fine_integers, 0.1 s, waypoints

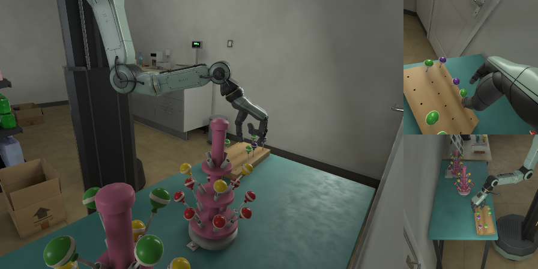R 457 376 118, 0 -1 -100, 71 71 -1, 27, tips 19 24 149, 19 88 150, 8 53 90, -13 48 80. Base. Camera 993 -219 418, -77 54 -35, 57 82 3
45696,37642,11754,-12041,-29001,101,2727,1932,2396,14860,1936,8812,15034,837,5254,8966,-1337,4823,7969,0,0,0

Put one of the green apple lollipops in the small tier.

45669,37675,11750,-12030,-29014,67,2741,1932,2402,14861,1976,8737,15026,833,5266,8989,-1339,4822,7979,5,-4,7
